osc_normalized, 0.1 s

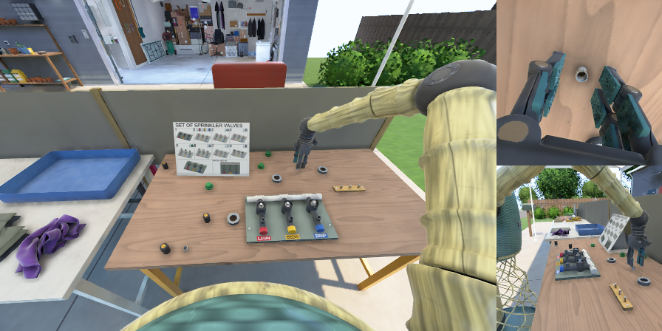R 870 -303 47, 0 0 -100, -100 -5 0, 44. Base. Head 0 41. Camera 135 -1 665, 76 -1 -65, -1 -100 0

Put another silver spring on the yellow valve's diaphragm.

[-0.010, 0.006, -0.027, 0.000, 0.000, 0.000, 0.22, 0.000, 0.000, 0.000, 0.000, 0.000]
